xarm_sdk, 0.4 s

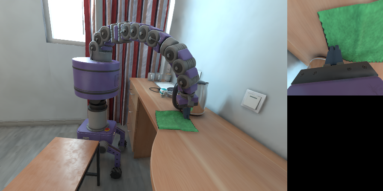R 615 -398 796, 22 15 -96, -97 -6 -23, 3. Base. Camera 351 -1022 1118, 3 94 -35, 99 1 11
arm.set_servo_cartesian([615.4, -397.7, 795.9, -166.4, 7.5, -84.6])
arm.set_gripper_position(32)
base.move(0.0, 0.0, 0.0)

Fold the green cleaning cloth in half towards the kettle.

arm.set_servo_cartesian([614.8, -397.6, 795.1, -166.4, 7.5, -84.6])
arm.set_gripper_position(384)
base.move(0.0, 0.1, 0.0)
